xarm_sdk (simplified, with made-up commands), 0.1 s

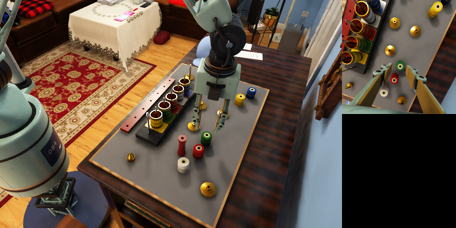R 756 -22 111, -2 1 -100, 97 -26 -2, 55. Camera 622 -562 707, 0 70 -71, 100 0 0
arm.set_servo_cartesian([756.2, -22.0, 110.6, -178.8, -0.5, 74.9])
arm.set_gripper_position(264)

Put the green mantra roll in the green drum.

arm.set_servo_cartesian([760.3, -25.0, 92.6, -180.1, -0.2, 74.9])
